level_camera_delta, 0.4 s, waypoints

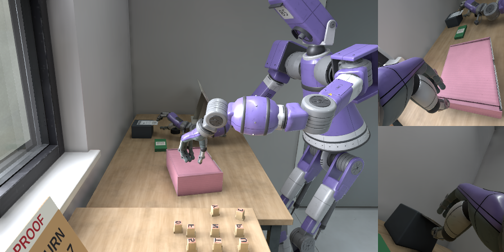R -151 488 1537, -78 43 45, -37 -90 21, 32, tips 15 24 125, 21 70 125, 4 70 125, -13 71 122. L 32 422 930, 5 100 6, 74 0 -67, 22, tips 15 -29 125, 21 -66 125, 4 -65 125, -12 -66 121. Base. Camera 569, 1 31 95, 100 -2 0

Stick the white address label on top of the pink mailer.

R476501514500500500499i500500500m500500500r500500500 L500500500500500500499t500500500i500500499m500500500r500499500 B500500500
